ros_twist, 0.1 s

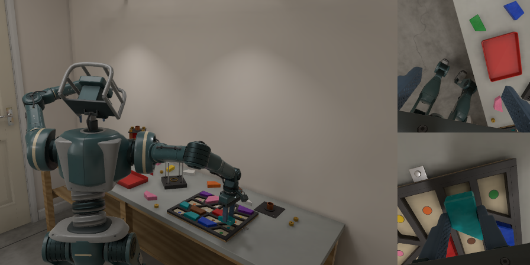R 23 -581 54, 0 2 -100, -75 66 1, 37. L 477 149 374, 0 0 -100, 35 -94 0, 110. Base. Camera -1160 -389 764, 96 -4 -26, -3 -100 4

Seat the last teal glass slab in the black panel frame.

right_twist: {linear: {x: -0.007, y: -0.001, z: -0.014}, angular: {x: 0.00, y: 0.00, z: 0.00}}
right_gripper: {position: 0.000}
left_twist: {linear: {x: 0.000, y: 0.000, z: 0.000}, angular: {x: 0.00, y: 0.00, z: 0.00}}
left_gripper: {position: 0.110}
cmd_vel: {linear: {x: 0.000, y: 0.000}, angular: {z: 0.00}}
